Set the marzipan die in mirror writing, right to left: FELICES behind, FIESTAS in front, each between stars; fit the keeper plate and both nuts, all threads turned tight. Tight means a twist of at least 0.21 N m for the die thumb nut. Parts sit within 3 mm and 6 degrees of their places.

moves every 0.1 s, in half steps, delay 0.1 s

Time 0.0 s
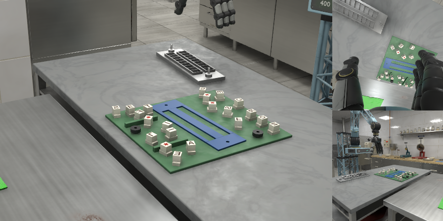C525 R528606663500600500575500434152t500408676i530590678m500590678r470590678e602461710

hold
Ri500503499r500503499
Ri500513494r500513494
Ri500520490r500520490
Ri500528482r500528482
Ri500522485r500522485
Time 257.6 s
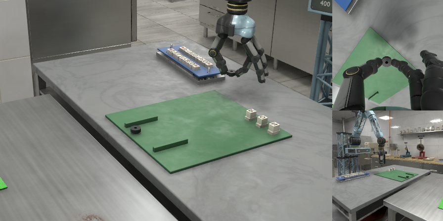C525 R551643646500600499597500478022t500474675i530595676m500519677r470595676e591472688

R472500600500452500500
R475500599500454500500
R472500600500456500500
R474500603502458500500
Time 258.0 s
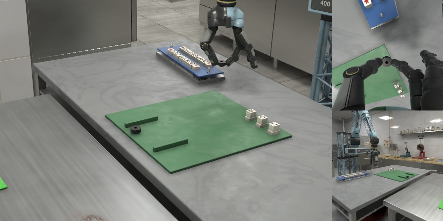C525 R545643668500600499599500514022t500474675i530595676m500519677r470595676e587472706

R474502601502464500500
R476504593500472500500
R480510571500484500500
R486516548e485514544
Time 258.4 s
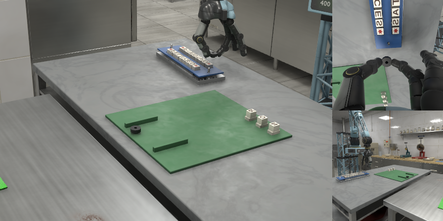C525 R540643689500600499592500538022t500474675i530595676m500519677r470595676e585473722

R493518521e484514529
R498514508e488510514
hold
hold
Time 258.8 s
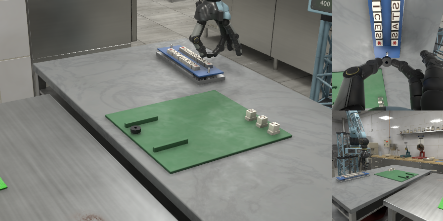C525 R539647693500600499592500539022t500474675i530595676m500519677r470595676e582475726

hold
hold
hold
R502516499e486512505
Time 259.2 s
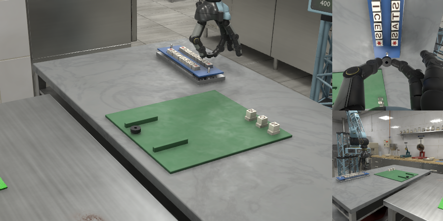C525 R539646693500600500592500539022t500474675i530595676m500519677r470595676e582475726

R505530497e475522508
R502534499
R500528500
R502522499
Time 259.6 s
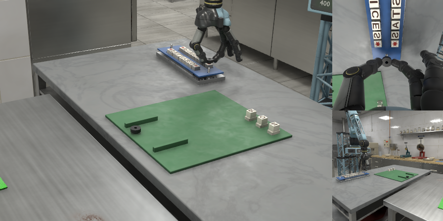C525 R539653693500600500592500539022t500474675i530595676m500519677r470595676e577480726

R500516500
hold
hold
hold
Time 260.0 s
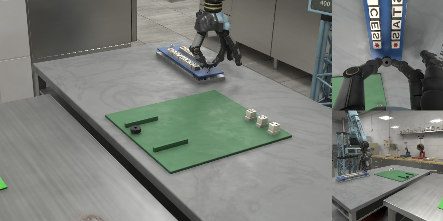C525 R539655693500600500592500539022t500474675i530595676m500519677r470595676e576481725

R502502499
R502506499
R502508500
R500508500
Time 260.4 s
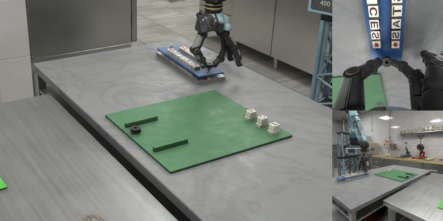C525 R540656693500600500592500539022t500474675i530595676m500519677r470595676e575481725

R500510500
R500510500
R500510500
R500508500
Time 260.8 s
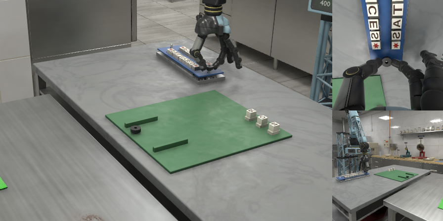C525 R540658693500600500592500539022t500474675i530595676m500519677r470595676e574483724

R500506500
R502506500
hold
R500500500
hold
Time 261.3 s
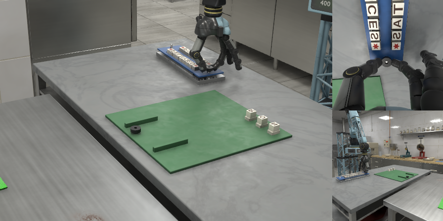C525 R540659693500600500592500539022t500474675i530595676m500519677r470595676e573483723

hold
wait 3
R502500499500546500500t500520493m500472487
R503500497500592500500t500518494m500475489
R503502497500610500500t500516495m500478491
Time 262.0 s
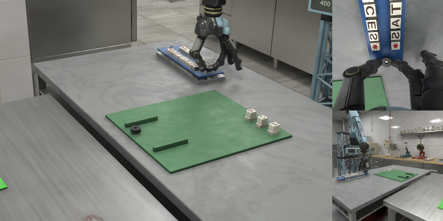C525 R540659693500600500599500517022t500474675i530595676m500519677r470595676e574482719

R503502497500612500500t500515495m500480492
R501502496500612500500m500481493
R501502496500612500500t500514496m500483494
R501502496498610500500t500513496m500484494
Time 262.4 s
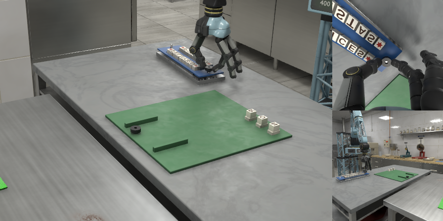C525 R539659692499600499579500438022t500473675i530595676m500519677r470595676e576481708

R501502496499610498500
R499502496500610498500t500512496m500485494e507502448
R499504496500610498500m500486495
R501504496500612500500
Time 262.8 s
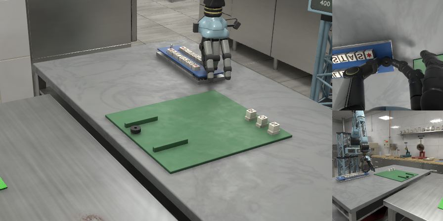C525 R539659692499600500507500400023t500472676i530595676m500518677r470595676e578481699

R499502498498612500500e508504451
R499502498498610500500t500513496m500485494
R499504498500610498500
R500504500500610498500
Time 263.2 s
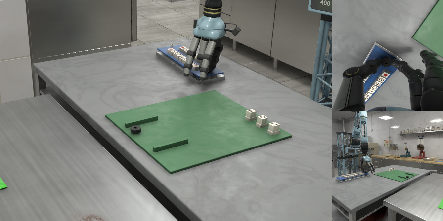C525 R538659692499600500431499428023t500473675i530595676m500519677r470595676e580481688

R500504500500610500500
R500504500500612500500t500514496m500484494
R498504500498604500500
R499504498500564500500
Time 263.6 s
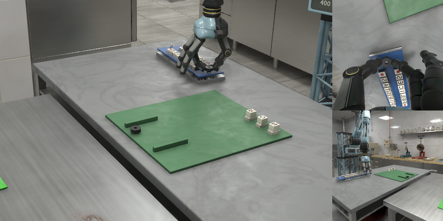C525 R538659693500600500400500502023t500473675i530595676m500519677r470595676e582483678

R499504498500522500500
hold
hold
R499502498500486500500t500506498m500491497
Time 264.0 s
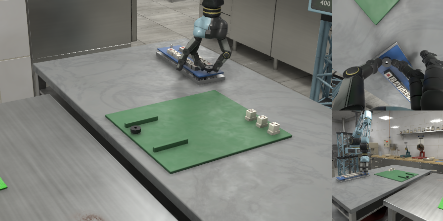C525 R538659693500600500402500521022t500473675i530595676m500519677r470595676e582484677

R499500498500468500500t500501500m500499500
R502496499500436500500t500499500m500501500
R506492500500408500500
R506492501500396500500t500499500m500500499
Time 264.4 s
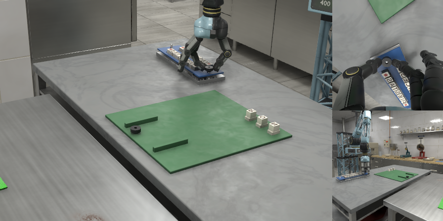C525 R538658692499600500401500487026t500472675i530595676m500521678r470595676e582482683

R502496500500396500500t500498500m500500499e493490546
R502498499500396500500t500499500
R503500497500396500500t500501500m500498499
R500500500500396500500
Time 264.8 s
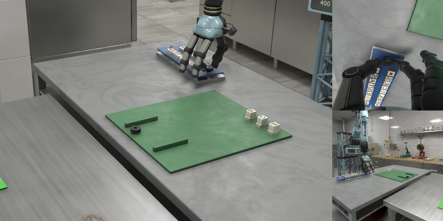C525 R539658692499600500440500420029t500471675i530595676m500523678r470595676e580480693

R500500500500396500500m500498500
R500500498500398500500
R502500500500398500500m500497500e493500537
R500500500500396500500
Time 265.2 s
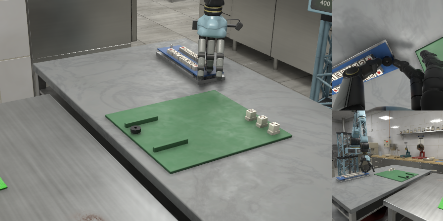C525 R539658692499600500514500401027t500472675i530595676m500522678r470595676e578480701

R500500500500396500500m500499500
R500500500500398500500
R500502500500398502500
R500502500500396502500m500499499
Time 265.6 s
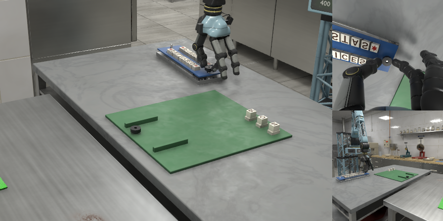C525 R539658692500600500580500440027t500472675i530595676m500522678r470595676e576480710

R500502500500396500500t500501499e491506543
R500508500500398500500
R500512498500404500500t500501500
R500510500500440500500
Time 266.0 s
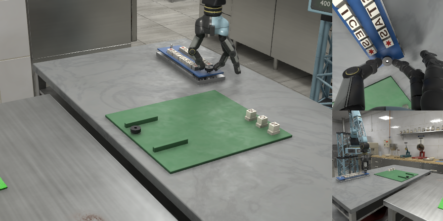C525 R539659692500600500599500514026t500473675i530595676m500522677r470595676e574483720

hold
hold
hold
Rt500503500i500530481m500496499r500529481
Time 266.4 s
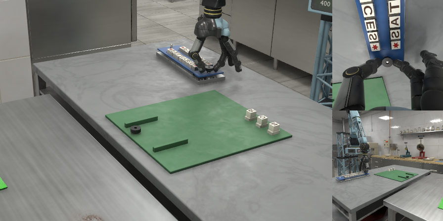C525 R539660692500600500595500531027t500473675i530595676m500523677r470595676e573484721

Rt500509498i500524486m500487496r500524486
Rt500514495i500511493m500478492r500512493
Rt500510496i500494504m500484494r500493504
R500500500500506500500t500510497m500484495r500492506
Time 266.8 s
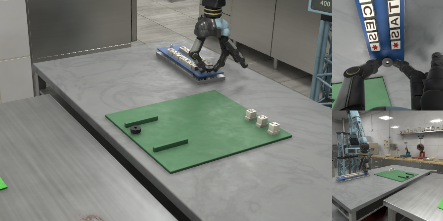C525 R539660692500600500595500530024t500475675i530614665m500522677r470615665e573484721

R500500500500544500500t500511497i500492505m500482494r500492505
R500500500500586500500t500513496i500492505m500479492r500492505
R500500500500604500500t500511496i500492505m500483494
R500500502500608500500t500513496i500492505m500482493r500493504
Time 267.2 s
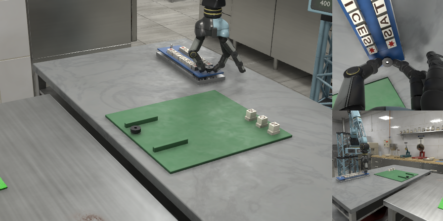C525 R539660692500600500599500488023t500474675i530605671m500521677r470605672e574482714

R501500502500608500500t500514495i500494503m500480492r500495503
R502500500500608500500t500515494m500477491r500496502
R502500500500608498500t500517494m500476490e508498452
R503502503499608498500i500498501m500475490
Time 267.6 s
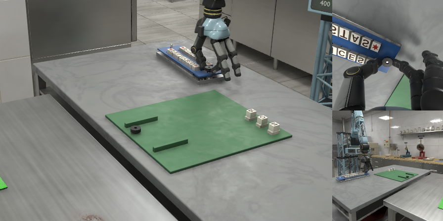C525 R539660692499600500559500419023t500474675i530598675m500521677r470599675e576481704

R504502501500606498500i500497501r500498500
R504502501500606498500m500476490
R504502501500608500500t500516494m500476490r500497501
R506502500500608500500t500515495m500477491e509502455
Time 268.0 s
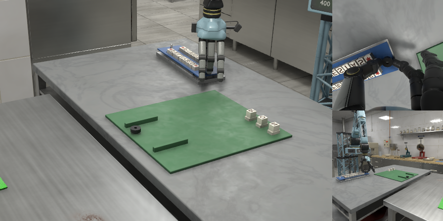C525 R538660693499600500482500402023t500475675i530595676m500521677r470596675e578481696

R506502500499606498500m500478491
R504502499499606498500t500514495e509506455
R504502499498608500500
R504502499500608500500
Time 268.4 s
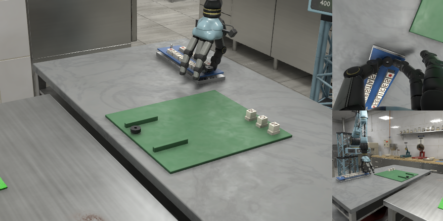C525 R538660693500600500416499445023t500475675i530595676m500521677r470595676e580482687

R504502499500608498500
R502502499500600498500
R502502499500562500500
hold
